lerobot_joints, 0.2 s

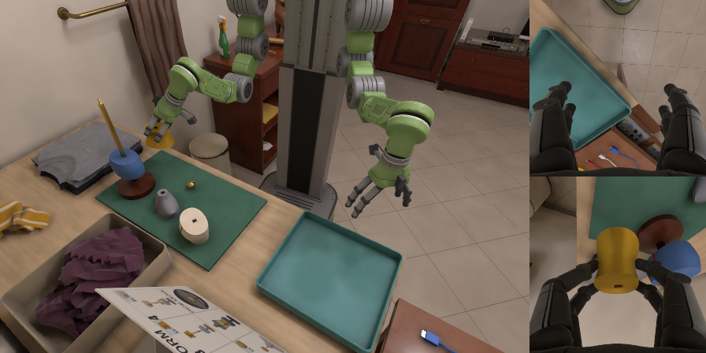R joints 1 -7 45 91 84 147 85, 491 -342 170, 15 -55 -82, 97 26 0, 47, tips 19 -33 146, 18 31 146, -18 31 146, -18 -33 146. L joints 25 -9 80 43 119 149 43, 481 384 143, 0 0 -100, -64 77 0, 126, tips 18 74 147, 18 -74 147, -18 -74 147, -18 74 147. Torso joints 688. Base. Camera 1072 334 739, -65 -31 -69, -43 90 -1
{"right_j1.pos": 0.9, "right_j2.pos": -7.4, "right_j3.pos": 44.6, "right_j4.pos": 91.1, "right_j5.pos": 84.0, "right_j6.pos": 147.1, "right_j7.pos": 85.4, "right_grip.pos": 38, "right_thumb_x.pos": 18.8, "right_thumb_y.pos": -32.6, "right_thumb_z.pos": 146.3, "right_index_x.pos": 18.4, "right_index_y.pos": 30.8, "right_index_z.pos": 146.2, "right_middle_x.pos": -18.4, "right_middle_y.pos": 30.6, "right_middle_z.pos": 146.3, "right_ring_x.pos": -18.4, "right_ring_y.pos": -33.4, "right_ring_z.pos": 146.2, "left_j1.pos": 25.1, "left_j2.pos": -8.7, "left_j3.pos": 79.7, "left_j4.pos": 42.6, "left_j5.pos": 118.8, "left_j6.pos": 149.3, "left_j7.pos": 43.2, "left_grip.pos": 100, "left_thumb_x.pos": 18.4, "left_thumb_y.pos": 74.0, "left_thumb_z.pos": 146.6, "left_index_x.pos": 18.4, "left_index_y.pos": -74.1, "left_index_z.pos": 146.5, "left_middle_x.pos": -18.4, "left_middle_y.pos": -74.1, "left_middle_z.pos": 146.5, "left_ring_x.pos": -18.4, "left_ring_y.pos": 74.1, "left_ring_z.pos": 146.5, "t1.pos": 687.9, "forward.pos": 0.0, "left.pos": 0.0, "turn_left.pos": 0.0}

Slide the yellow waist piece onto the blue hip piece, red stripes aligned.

{"right_j1.pos": 0.6, "right_j2.pos": -7.1, "right_j3.pos": 44.5, "right_j4.pos": 90.7, "right_j5.pos": 83.7, "right_j6.pos": 147.2, "right_j7.pos": 85.6, "right_grip.pos": 26, "right_thumb_x.pos": 18.8, "right_thumb_y.pos": -19.6, "right_thumb_z.pos": 143.2, "right_index_x.pos": 18.4, "right_index_y.pos": 10.1, "right_index_z.pos": 140.5, "right_middle_x.pos": -18.4, "right_middle_y.pos": 10.4, "right_middle_z.pos": 140.7, "right_ring_x.pos": -18.4, "right_ring_y.pos": -12.7, "right_ring_z.pos": 141.3, "left_j1.pos": 25.3, "left_j2.pos": -7.9, "left_j3.pos": 78.9, "left_j4.pos": 42.3, "left_j5.pos": 119.2, "left_j6.pos": 149.0, "left_j7.pos": 43.4, "left_grip.pos": 100, "left_thumb_x.pos": 18.4, "left_thumb_y.pos": 74.0, "left_thumb_z.pos": 146.6, "left_index_x.pos": 18.4, "left_index_y.pos": -74.1, "left_index_z.pos": 146.5, "left_middle_x.pos": -18.4, "left_middle_y.pos": -74.1, "left_middle_z.pos": 146.5, "left_ring_x.pos": -18.4, "left_ring_y.pos": 74.1, "left_ring_z.pos": 146.5, "t1.pos": 688.0, "forward.pos": 4.8, "left.pos": 6.0, "turn_left.pos": 0.0}
